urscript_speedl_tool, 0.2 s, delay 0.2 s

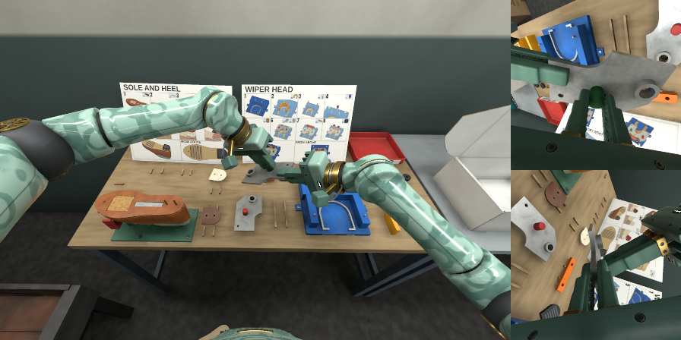R 71 403 336, -75 48 45, -42 -88 23, 6. L 33 406 377, 55 83 4, -76 47 45, 17. Base. Head 0 49. Camera 1421, 0 75 66, 100 0 0

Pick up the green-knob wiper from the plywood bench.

speedl(in_tool([0.000, 0.000, 0.000, 0.00, 0.00, 0.00]), a=5) # right
rq_move(255) # right
speedl(in_tool([0.000, 0.000, 0.000, 0.00, 0.00, 0.00]), a=5) # left
rq_move(189) # left
set_base([0.000, 0.000, 0.00])
set_head([0.00, 0.00])
